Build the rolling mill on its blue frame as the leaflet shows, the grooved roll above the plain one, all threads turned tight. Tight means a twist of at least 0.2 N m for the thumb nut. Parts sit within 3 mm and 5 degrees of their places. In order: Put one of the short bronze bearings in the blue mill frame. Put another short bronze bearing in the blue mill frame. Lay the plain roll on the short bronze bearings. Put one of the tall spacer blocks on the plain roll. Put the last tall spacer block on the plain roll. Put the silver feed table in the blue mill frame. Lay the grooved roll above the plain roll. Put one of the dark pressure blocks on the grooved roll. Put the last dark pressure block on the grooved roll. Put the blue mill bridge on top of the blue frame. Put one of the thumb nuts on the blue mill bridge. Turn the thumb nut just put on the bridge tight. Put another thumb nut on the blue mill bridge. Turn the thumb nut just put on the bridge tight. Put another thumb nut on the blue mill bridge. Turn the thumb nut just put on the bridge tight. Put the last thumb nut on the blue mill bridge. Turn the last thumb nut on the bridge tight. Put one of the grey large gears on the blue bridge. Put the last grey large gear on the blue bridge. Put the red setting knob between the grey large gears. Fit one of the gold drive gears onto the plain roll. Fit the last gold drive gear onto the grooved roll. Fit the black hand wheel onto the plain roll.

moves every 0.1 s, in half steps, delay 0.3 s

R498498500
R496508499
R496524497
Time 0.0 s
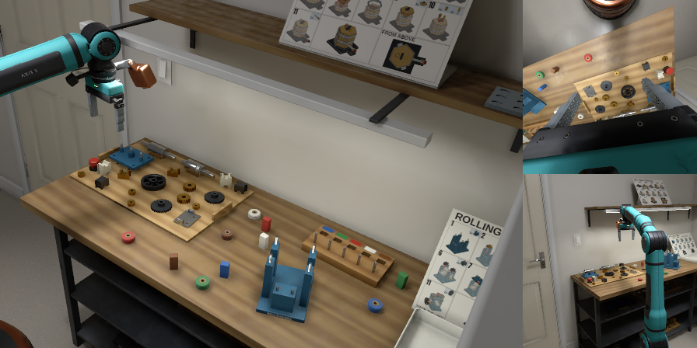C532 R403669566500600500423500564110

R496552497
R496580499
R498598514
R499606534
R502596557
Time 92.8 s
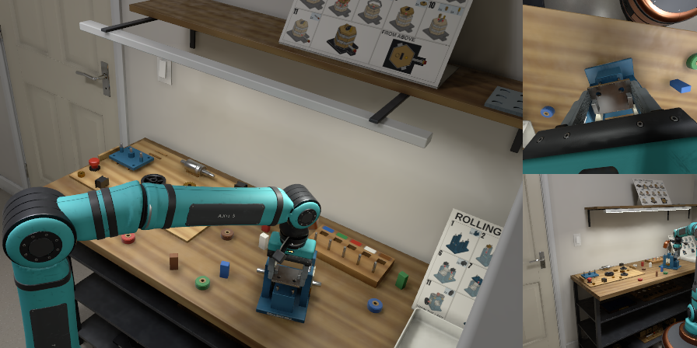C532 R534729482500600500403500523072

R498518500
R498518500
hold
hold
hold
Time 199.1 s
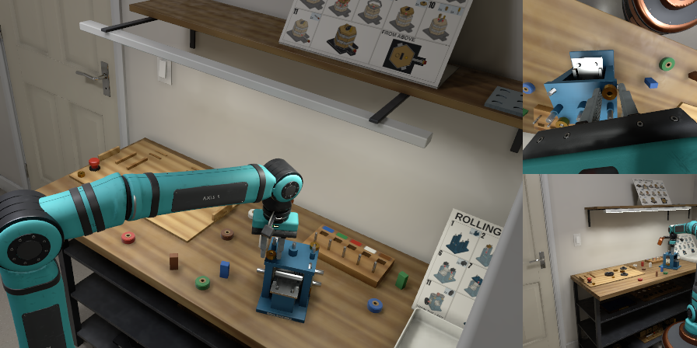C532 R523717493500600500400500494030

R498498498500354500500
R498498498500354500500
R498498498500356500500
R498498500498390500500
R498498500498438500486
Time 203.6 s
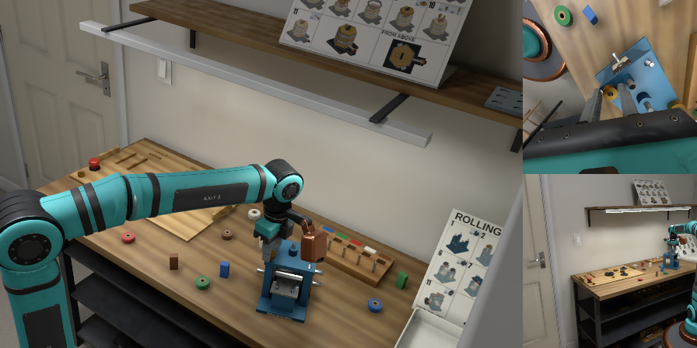C532 R523718493499600500554501584030

R498498500500356500500
R498498500502356500500
R498498500502356500500
R498496498502354500500
R498496500500354500500
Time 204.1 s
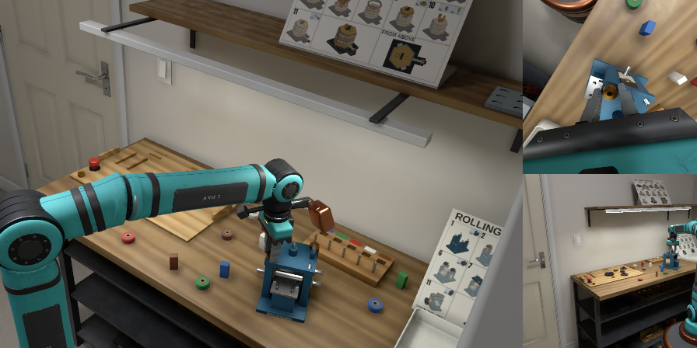C532 R523718493500600499455501589030

R498498500500354500500
R498498500500356500500
R498498498500356500500
R498498498500356500500
R498498500500354500500
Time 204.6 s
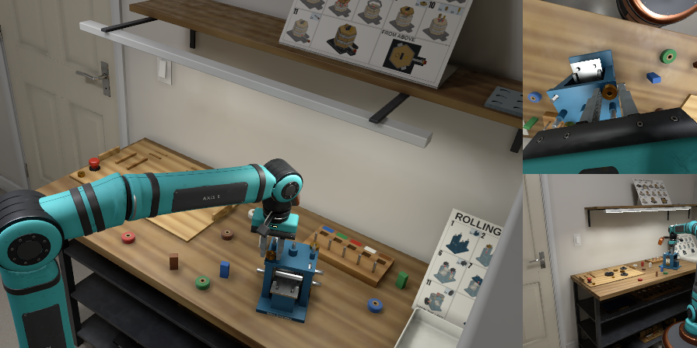C532 R523718493500600500400500507030

R498498500500354502500
R498498500500354502500
R498498500500360500500
R498498500500398500500
R498498500498446500486
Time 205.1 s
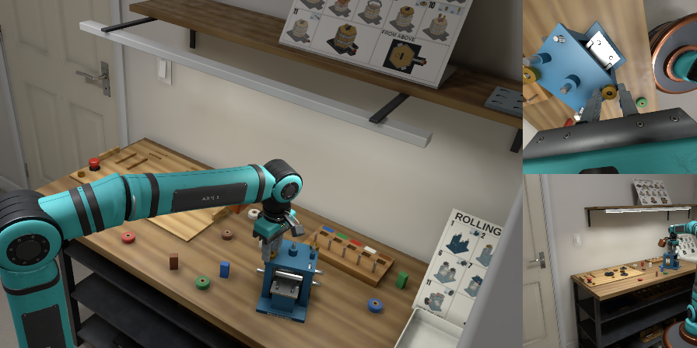C532 R523718493500600500443500418030

R498498500498518500500
R498498498500580500500
R498498498500620500500
R498498498500638500500
R498498498500644500500
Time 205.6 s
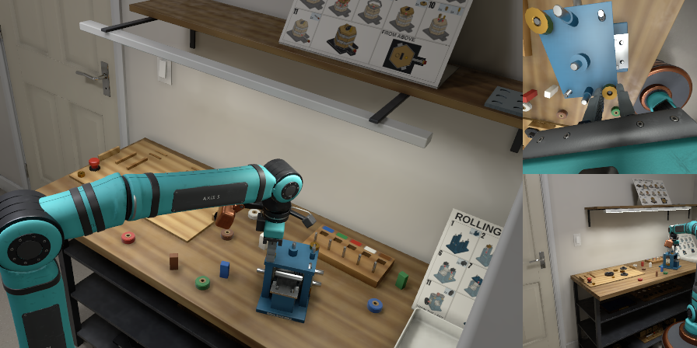C532 R523718493500600500485500401025

R498498498500644500490
R496498497500644500500
R496498497500644500500
R496498497500644500500
R496498497500644500500
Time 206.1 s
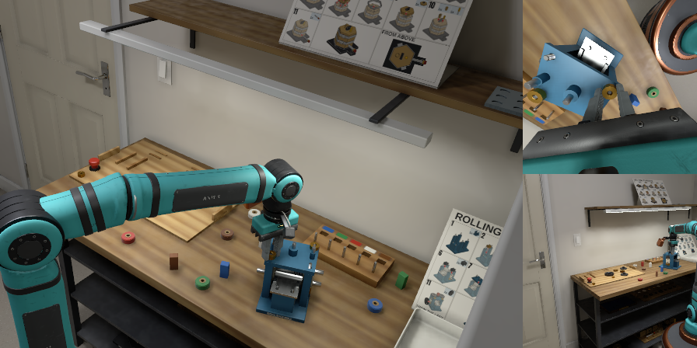C532 R523718493500600500410500456024

R496498497500646500500
R496498497500646500500
R496498497500646500500
R496498497500644500500
R494498497500644500500
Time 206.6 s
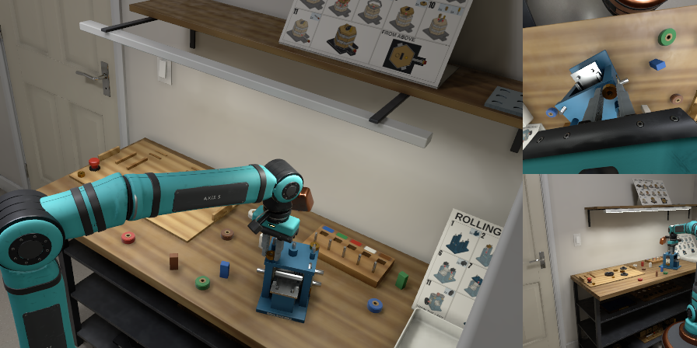C532 R523718493500600500416500554024

R494498497500644500500
R494498497500644500500
R494498497500644500500
R494498499500644500500
R494498499500644500500
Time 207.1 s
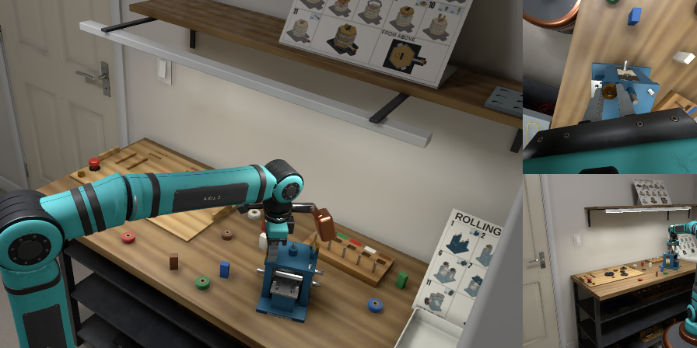C532 R523718493500600500502500600024

R496498499500644502500
R496498499500644502500
R496498499500646500500
R496498499500644500500
R496498499502644500500
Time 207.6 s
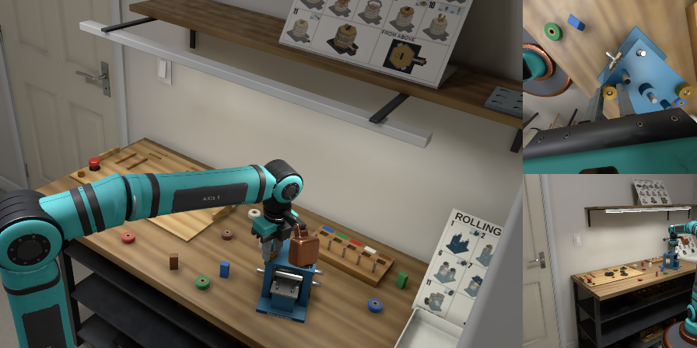C532 R523718492500600500586500551024

R496498499502644500500
R496498499502620500500
R496498499500576500500
hold
hold
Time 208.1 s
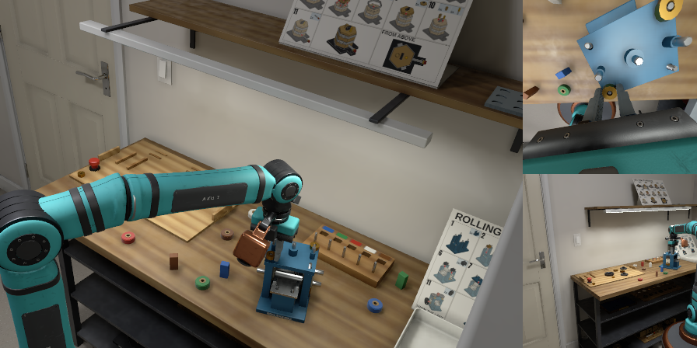C532 R523718492501600500588499453024

hold
hold
R498498500500454500510
R498498500500410502506
R498498500500374500500
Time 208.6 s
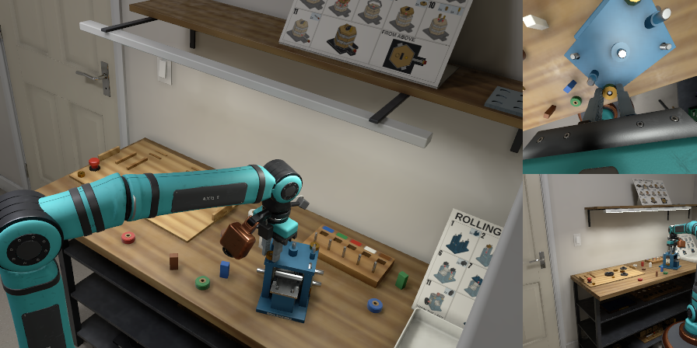C532 R523718492501600500575499433024

R498498500500364500500
R498498500500360500500
R498496500500360500500
R498498500500360500500
R496498497500360498500
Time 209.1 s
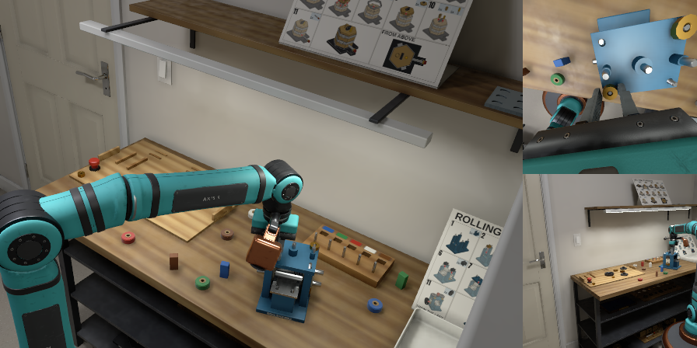C532 R523718493500600500600500495030

R496498497500360498500
R496496497500360498500
R498496500500358500500
R498498500500356500500
R498498500500356500500
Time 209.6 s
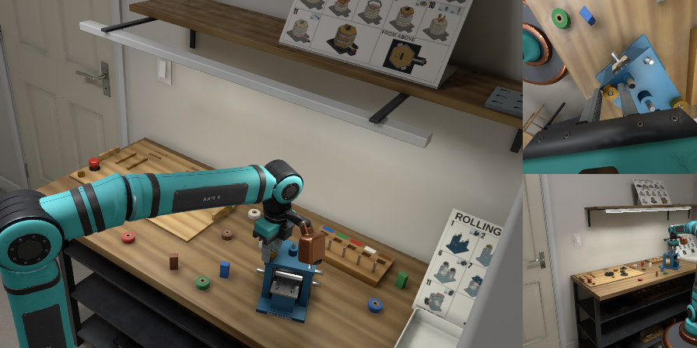C532 R523718492500600500558500581030

R498498500502354500500
R498498500502354500500
R498498500502352500500
R498498498502352500500
R498498498500352500500
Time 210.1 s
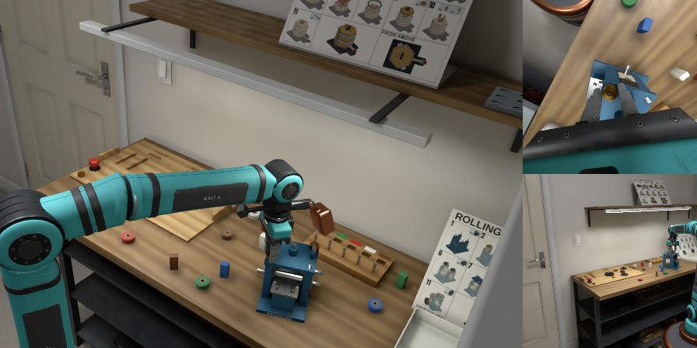C532 R523718493499600500461500592030

R498498498500354500500
R498498500500354500500
R498496500502354500500
R498496500502352500500
R498498500500352500500
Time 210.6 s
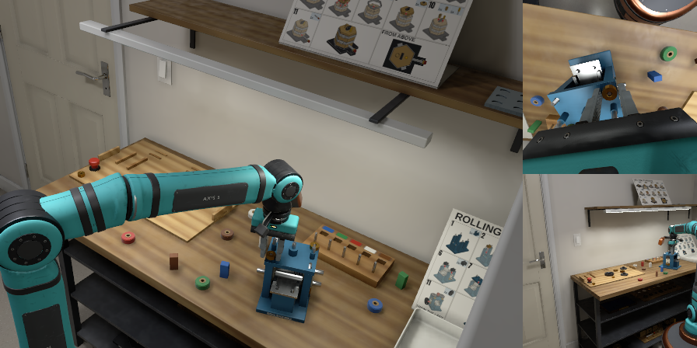C532 R523718492500600499401500512030

R498498500500354500500
R498498500500356500500
R498498500500372500500
R498498498500412500500
R498498500498468500486
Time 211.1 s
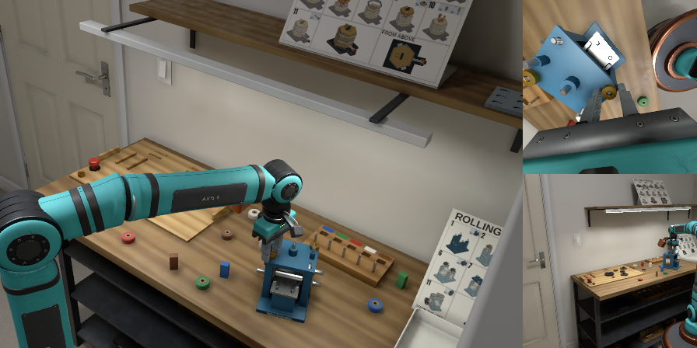C532 R523718493500600500440500420030

R498498500498538500500
R498498498498594502500
R498498498500628500500
R498498498500640500500
R498498498500644500500
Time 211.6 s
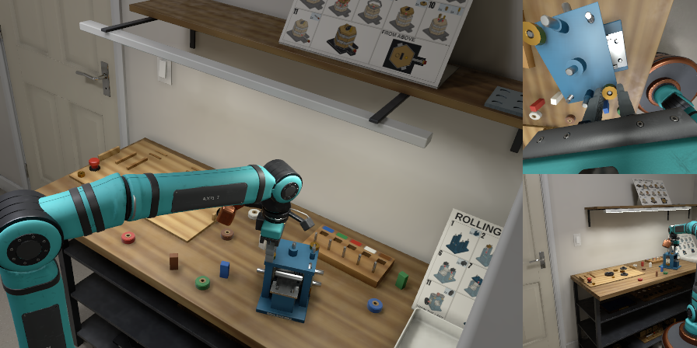C532 R523718493500600500470500405024

R498498498500644500500
R496498497500646500500
R496498497500646500500
R496498497500646500500
R496498497500644500500
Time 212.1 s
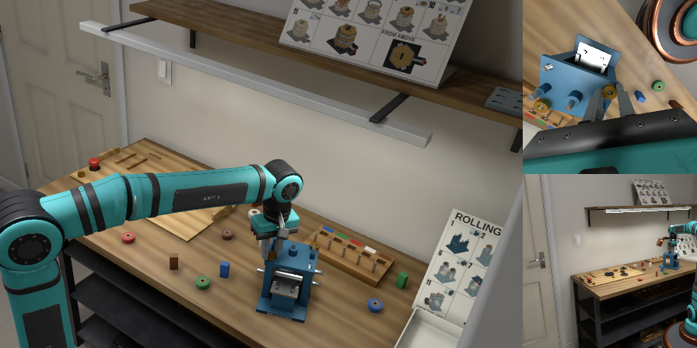C532 R523718493500600500404500472024

R496498497500644500500
R496498497500644500500
R494498497500644500500
R494498497500646500500
R494498497500646500500
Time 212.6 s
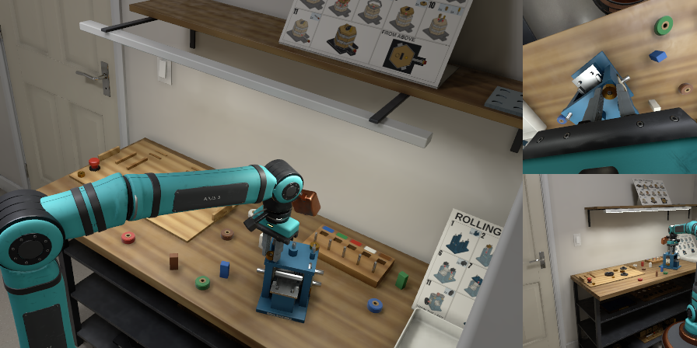C532 R523718493500600500426500567024

R494498497500646500500
R494498497500644500500
R494498499500644502500
R494498499500644502500
R494498499500644502500
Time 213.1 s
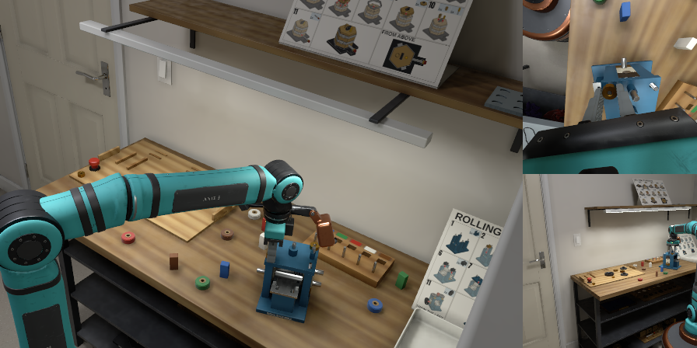C532 R524718493500600500519500598024

R496498499500644502500
R496498499500646500500
R496498499500646500500
R496498499502638500500
R496498499502598500500
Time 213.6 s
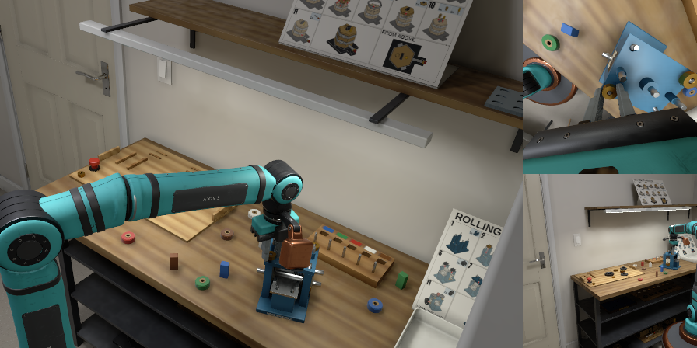C532 R523718492500600500593500536024

R496498499502554500500
hold
hold
hold
hold
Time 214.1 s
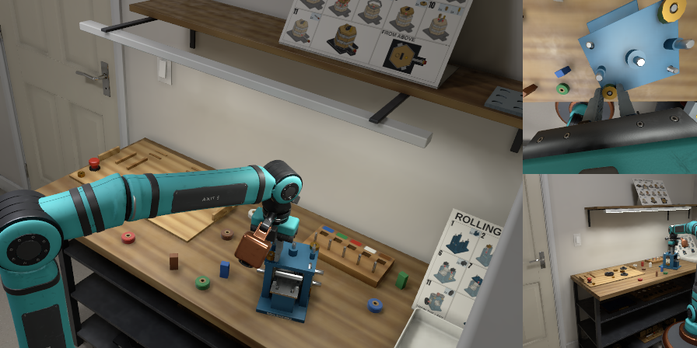C532 R523718492501600500593499463024

R498498500500452500510
R498498500500406500506
R498498500500370500500
R498498500500358500500
R498498500500354500500
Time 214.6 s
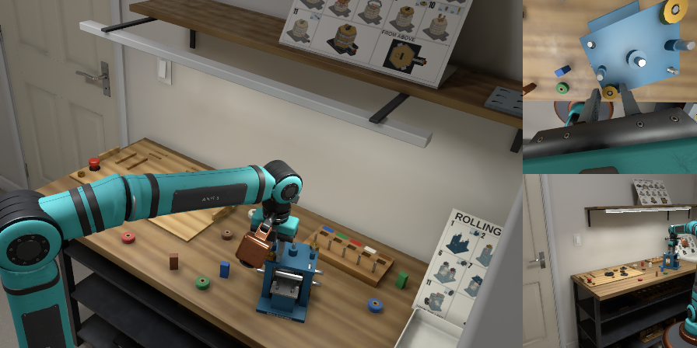C532 R523718492500600500596500473034

R498496500500352500500
R498496500500352500500
R496498499500352498500
R496498499500354498500
R496498499500354498500
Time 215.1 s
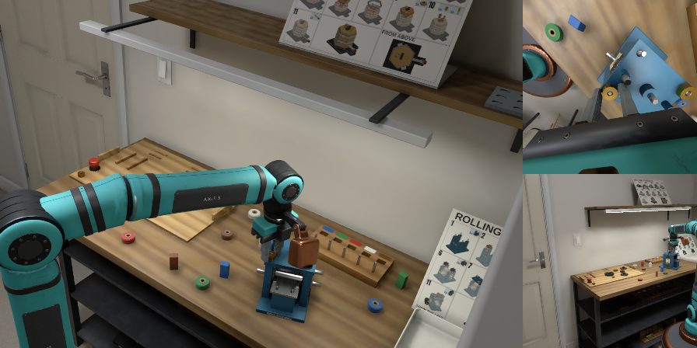C532 R523718493499600500574500567030

R498498498500354500500
R498498498500354500500
R498498498500352500500
R498496500502352500500
R498496500502352500500
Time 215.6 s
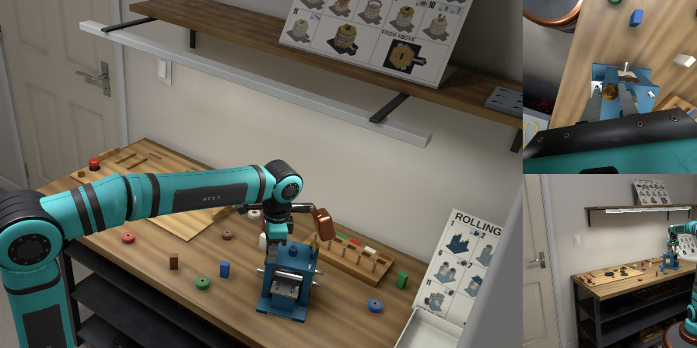C532 R523718493500600499479500598030

R498498500502354500500
R498498500500354500500
R498498500500354500500
R498498500500354500500
R498498498500354500500
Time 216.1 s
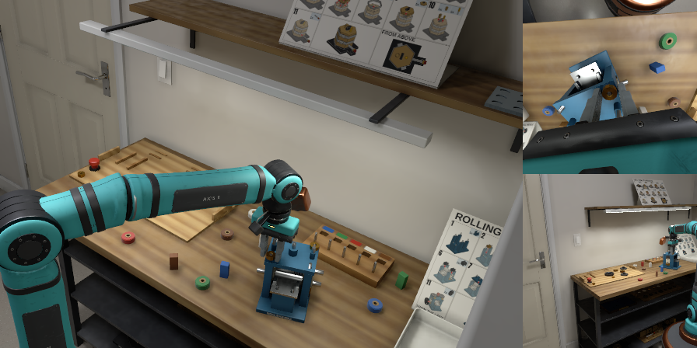C532 R523718493500600500405500530030

R498498498500354500500
R498498498500352500500
R498498500500352502500
R498498500500352502500
R498498500498356500500
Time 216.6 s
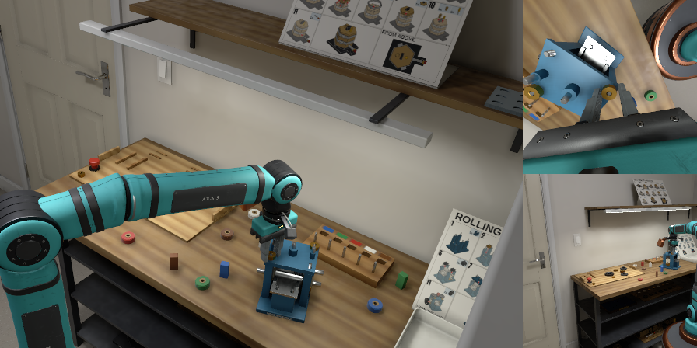C532 R523718492501600500426500433030

R498498500500392500500
R498496500500440500470
R498498500500512500500
R498498498498574500500
R498498498498618500500
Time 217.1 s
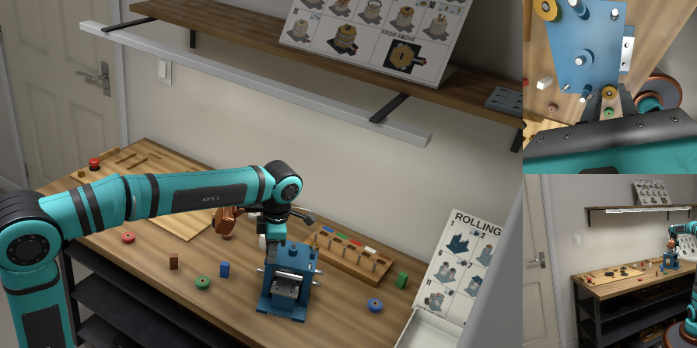C532 R523718492500600500511500401030

R498498498500636500500
R498498498500644500500
R498498498500644500500
R498498498500646500500
R498498498500646500500
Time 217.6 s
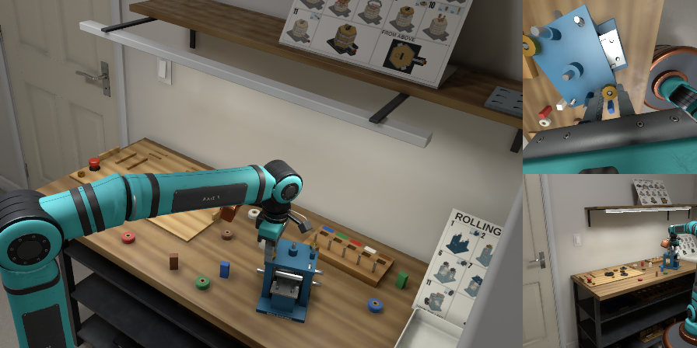C532 R523718493500600500455500411024

R499498496500646500500
R497498495500644500500
R497498495500644500500
R497498495500644500500
R497498495500646500500
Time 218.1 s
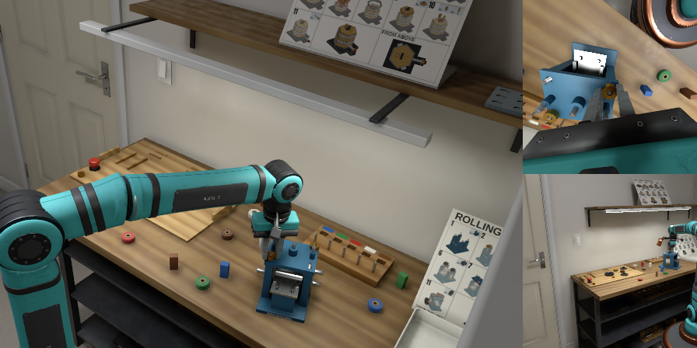C532 R523718493500600500400500492024

R495498495500646500500
R494498497500646500500
R494498497500644502500
R494498497500644502500
R494498497500644502500
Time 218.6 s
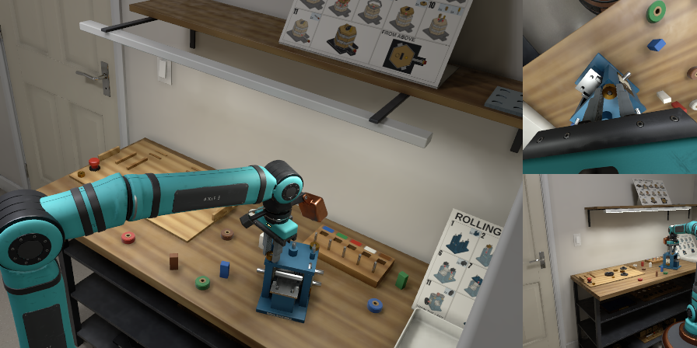C532 R524718493500600500442500581024

R494498497500646502500
R494498499500646502500
R494498499500646502500
R494498499500642502500
R494498499500608502500
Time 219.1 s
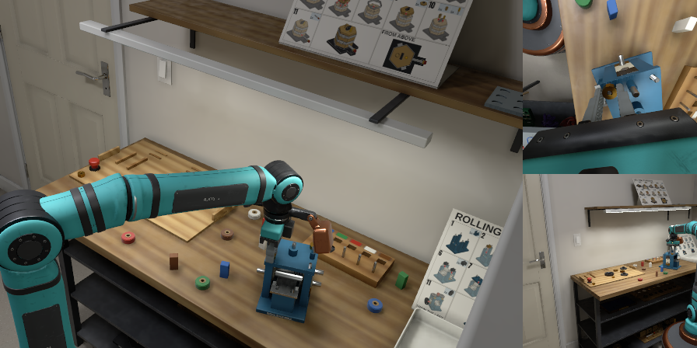C532 R524718492500600500539500592024

R496498499500564502500
hold
hold
hold
hold
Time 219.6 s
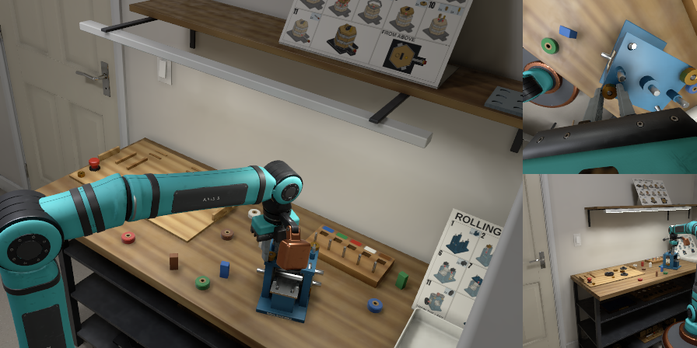C532 R523718492501600500592500539024

R496498501500524500500
R496498501500546500500
R496498501500558500500
R496498501500558500500
R496498501500550500500
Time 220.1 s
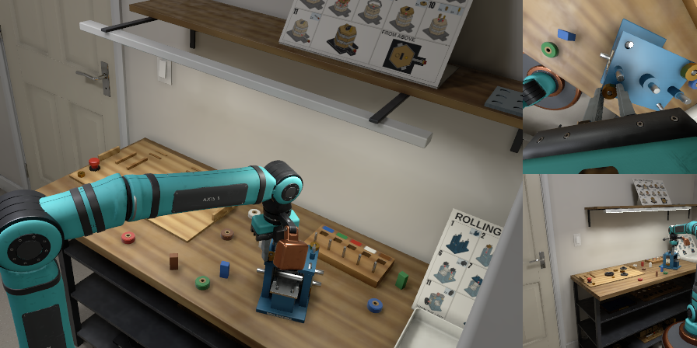C532 R523718492500600500595500532024

R496498501500540500500
R496498501502526500500
hold
hold
hold
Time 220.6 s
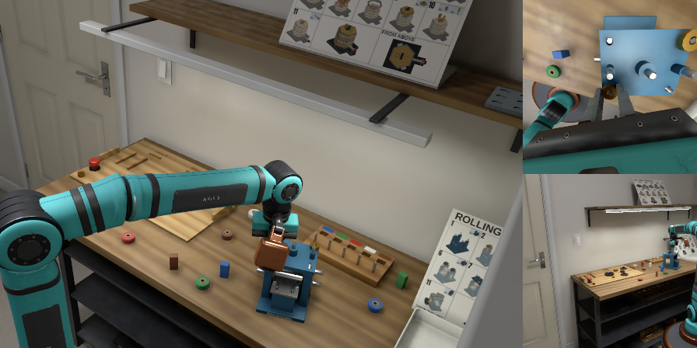C532 R523718492500600500600500498024

R496498499500504500500
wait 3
R496498499500502500510
R496498499500502500507
hold
hold
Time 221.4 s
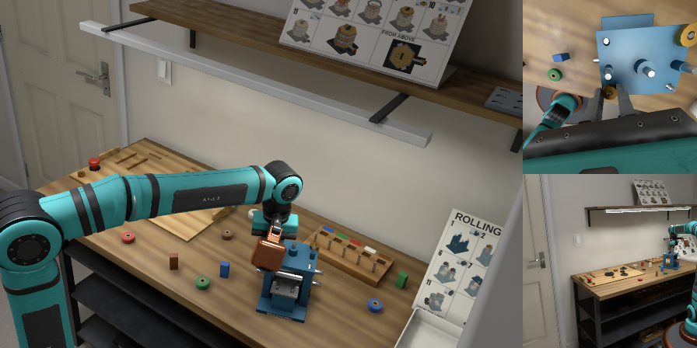C532 R523718492500600500600500494024

R498488500
R498470500
R491446507500494500500
R479424517500482500500
R455426542500458500500
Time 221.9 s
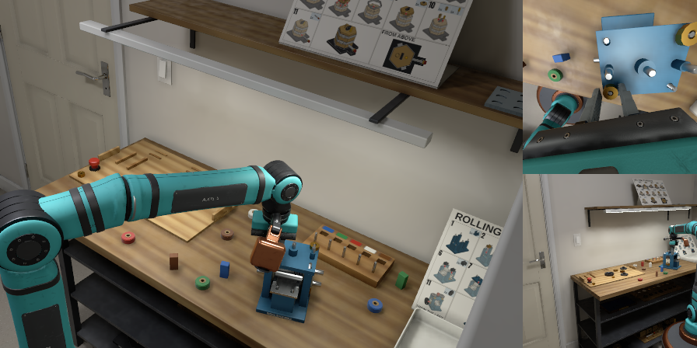C532 R523718492500600500600500493031

R425444570500430500500
R401470592500406500500
R387486607500394500500
R381498610500388500512
R380506612502386502500
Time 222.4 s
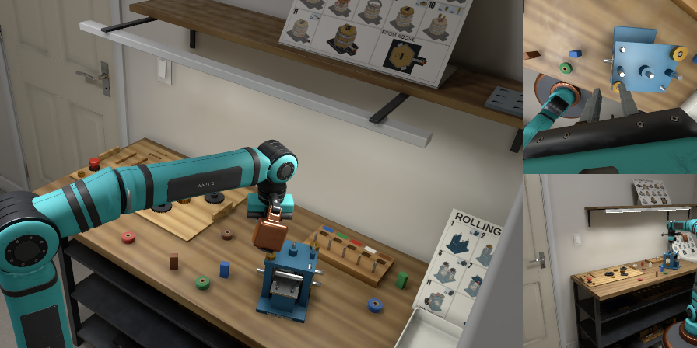C532 R517706498500600500599500512031

R380516614502384502500
R380524614502384502500
R378530613502384500500
R378532613502386500500
R378534613502386502500
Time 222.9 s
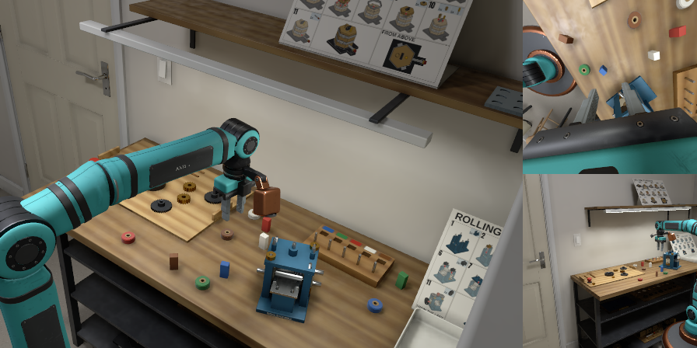C532 R494706520500600499562500579043

R380534614502386502500
R380534614502386502500
R380532614502386502500
R380532612502386502500
R380532612502386502500
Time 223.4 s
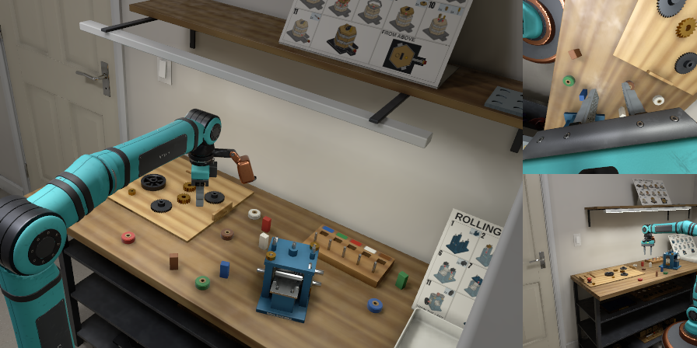C532 R470712543500600499485501599043

R380536614502386502500
R380538614502386502500
R380546614502386502500
R382554612502386502500
R383560610502388502500
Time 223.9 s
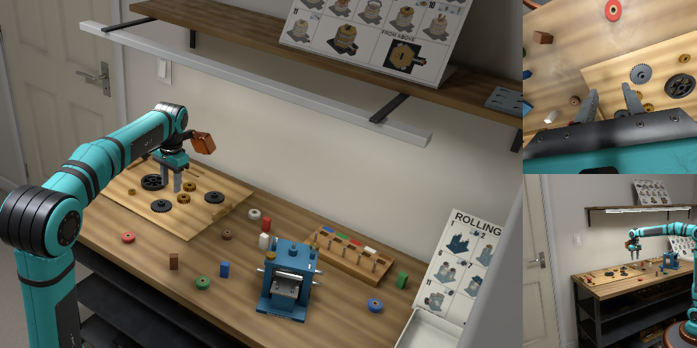C532 R446719566501600499418501557043

R387566607502390502500
R396566598502400502500
R413564584502414502500
R434560561502438502500
R462556535502464502500
